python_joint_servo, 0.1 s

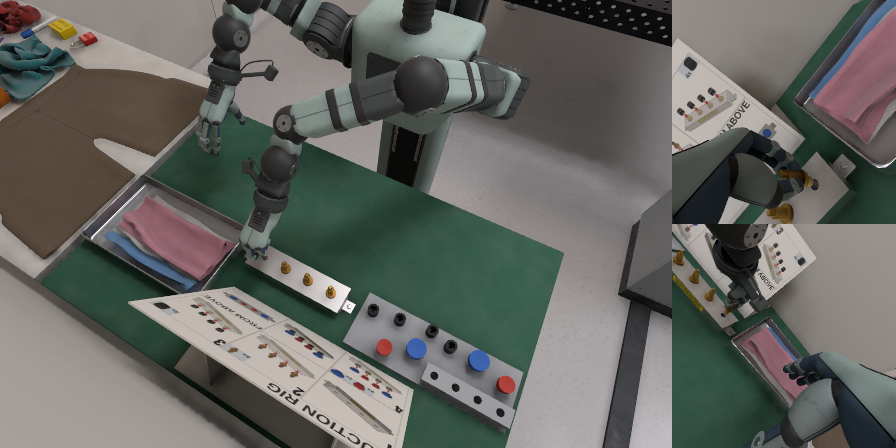R joints 156 56 56 130 72 -7 -21, 430 -248 176, -1 0 -100, 100 1 -1, 81, tips 12 -11 103, 18 88 105, 4 90 105, -11 90 102. L joints 124 -15 51 70 53 -9 1, 582 -73 74, 0 0 -100, -100 -3 0, 5, tips 11 -29 104, 20 -45 105, 5 -47 106, -8 -36 47. Torso joints 618. Base. Camera 832 267 802, -45 -27 -85, -51 86 -1
right.servo_j([2.726, 0.976, 0.973, 2.262, 1.263, -0.120, -0.359])
right.gripper.move(0.081)
right.move_thumb(0.012, -0.011, 0.103)
right.move_index(0.018, 0.088, 0.105)
right.move_middle(0.004, 0.090, 0.105)
right.move_ring(-0.011, 0.090, 0.102)
left.servo_j([2.172, -0.268, 0.887, 1.228, 0.932, -0.165, 0.017])
left.gripper.move(0.005)
left.move_thumb(0.011, -0.029, 0.104)
left.move_index(0.020, -0.045, 0.105)
left.move_middle(0.005, -0.047, 0.106)
left.move_ring(-0.008, -0.036, 0.047)
torso.move(0.618)
base.move(0.000, 0.000, 0.000)

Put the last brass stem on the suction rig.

right.move_index(0.018, 0.089, 0.104)
right.move_middle(0.004, 0.089, 0.105)
left.servo_j([2.171, -0.268, 0.888, 1.231, 0.932, -0.163, 0.019])
left.gripper.move(0.000)
left.move_thumb(0.013, -0.041, 0.101)
left.move_index(0.019, -0.040, 0.103)
left.move_middle(0.005, -0.040, 0.102)
